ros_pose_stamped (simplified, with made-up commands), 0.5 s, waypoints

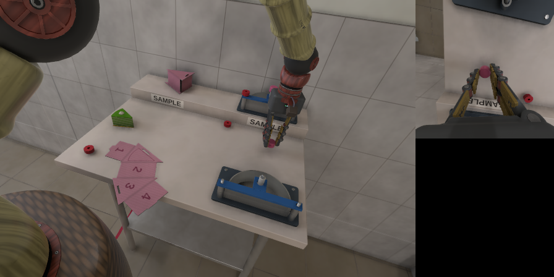R 725 -179 53, 1 0 -100, -50 87 0, 27. Camera 111 -290 515, 66 39 -64, 57 -82 8
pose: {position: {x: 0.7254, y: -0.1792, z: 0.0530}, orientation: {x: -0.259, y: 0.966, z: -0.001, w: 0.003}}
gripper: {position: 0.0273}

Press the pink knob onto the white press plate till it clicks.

pose: {position: {x: 0.5521, y: -0.2185, z: 0.1458}, orientation: {x: -0.274, y: 0.962, z: 0.000, w: 0.002}}
gripper: {position: 0.0001}
